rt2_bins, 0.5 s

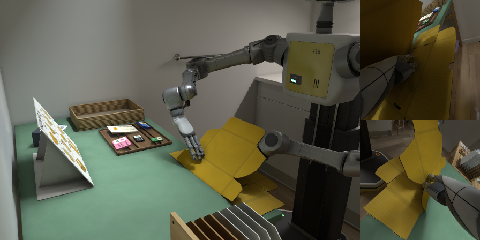R 603 -197 853, 3 -19 -98, -13 97 -20, 41, tips 30 105 101, 25 159 100, 5 166 110, -19 156 105. L 495 36 778, 7 -7 -99, -69 72 -10, 38, tips 31 -106 99, 29 -155 105, 5 -166 110, -19 -156 105. Base. Camera 1198 840 1396, -46 -83 -33, -88 48 0

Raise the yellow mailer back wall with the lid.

0 134 128 131 133 129 127 194 128 128 128 131 124 131 128 128 128 128 128 128 128 128 128 128 128 128 129 127 130 130 128 128 128 128 128 128 128 128 128 128 128 128
